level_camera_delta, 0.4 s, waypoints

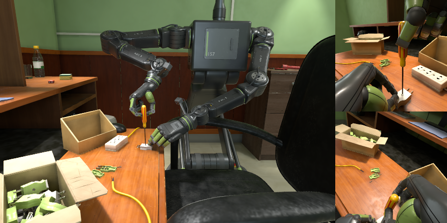R -87 212 754, 15 94 -31, -89 -1 -46, 5, tips 19 31 107, 18 57 108, 7 45 63, -10 43 56, -22 41 51. L -58 314 749, -67 73 12, 48 31 82, 0, tips 18 -38 120, 19 -49 124, 6 -45 63, -10 -43 56, -22 -42 51. Camera 342, 0 24 97, 100 -1 0

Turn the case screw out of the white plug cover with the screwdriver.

R502504498501420499495t497504497i502490495m500500500r500500501l501500501 L500502500500498500500t498502500i500503499m500501501r500500500l500500500
